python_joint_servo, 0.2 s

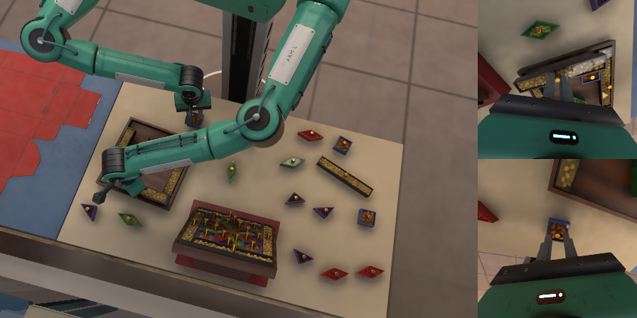R joints 68 20 -114 118 -124 74 -101, 335 -30 59, 0 0 -100, 48 -88 0, 24. L joints 74 -3 -101 56 82 -72 34, 638 -93 91, 0 -1 -100, -47 -88 1, 11. Torso joints 789. Base. Camera 806 247 1139, -33 -7 -94, -35 93 5
right.servo_j([1.187, 0.349, -1.992, 2.057, -2.173, 1.298, -1.767])
right.gripper.move(0.024)
left.servo_j([1.284, -0.053, -1.764, 0.973, 1.427, -1.260, 0.589])
left.gripper.move(0.011)
torso.move(0.789)
base.move(0.000, 0.000, 0.000)

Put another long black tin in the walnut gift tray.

right.servo_j([1.182, 0.351, -1.998, 2.050, -2.181, 1.291, -1.770])
left.servo_j([1.276, -0.057, -1.766, 0.964, 1.422, -1.254, 0.586])
left.gripper.move(0.000)
